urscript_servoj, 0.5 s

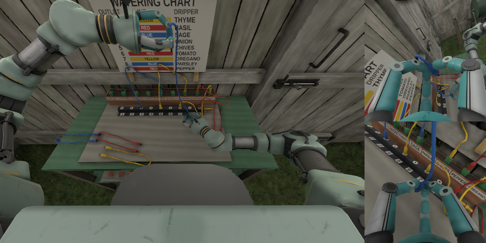R joints 53 37 -96 112 -14 -59 -153, 546 -38 88, 83 48 -28, 46 -88 -13, 5, tips 0 -21 145, 5 1 147, -5 2 146. L joints 85 47 -61 110 -73 42 -124, 506 27 499, 22 -96 -17, -97 -22 -3, 7, tips 0 24 131, 5 1 132, -5 0 131. Torso joints 425. Base. Head 0 53. Camera 101 0 632, 60 0 -80, 0 -100 0
servoj([0.9168, 0.6406, -1.6755, 1.9562, -0.2425, -1.0240, -2.6624]) # right
rq_move(247) # right
set_thumb([0.000, -0.021, 0.145]) # right
set_index([0.005, 0.001, 0.147]) # right
set_middle([-0.005, 0.002, 0.146]) # right
servoj([1.4876, 0.8196, -1.0727, 1.9225, -1.2699, 0.7393, -2.1564]) # left
rq_move(243) # left
set_thumb([0.000, 0.024, 0.131]) # left
set_index([0.005, 0.001, 0.132]) # left
set_middle([-0.005, 0.000, 0.131]) # left
set_torso([0.425])
set_base([0.000, 0.000, 0.0000])
set_head([-0.0016, 0.9207])

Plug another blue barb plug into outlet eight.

servoj([0.8789, 0.5005, -1.5386, 1.9023, 0.0712, -1.4395, -2.6837]) # right
rq_move(172) # right
set_thumb([0.000, 0.011, 0.124]) # right
set_index([-0.036, -0.021, 0.099]) # right
set_middle([0.036, -0.020, 0.100]) # right
servoj([1.1409, 0.8865, -1.0996, 2.0027, -1.2783, 0.2823, -2.0280]) # left
rq_move(219) # left
set_thumb([0.000, 0.012, 0.124]) # left
set_index([-0.018, 0.011, 0.106]) # left
set_middle([0.019, 0.011, 0.107]) # left
set_base([0.000, 0.000, 0.0004])
set_head([-0.0004, 0.9202])
